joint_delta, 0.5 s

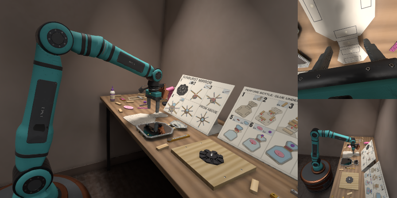R joints -1 8 103 0 65 3, 732 7 55, 5 0 -100, 3 100 0, 79. Base. Camera 68 -783 408, 60 76 -27, 79 -61 6

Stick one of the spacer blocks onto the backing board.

R500511528502489500500 B500500500
